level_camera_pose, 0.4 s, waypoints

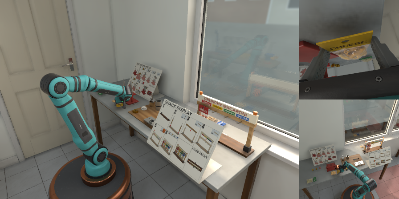R -273 739 1524, -36 71 60, -87 -3 -49, 73. Base. Camera 779, -1 42 91, 100 2 0
R432685631464571560413497451073 B500500500

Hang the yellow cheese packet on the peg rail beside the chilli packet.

R438653620477569569403475492066
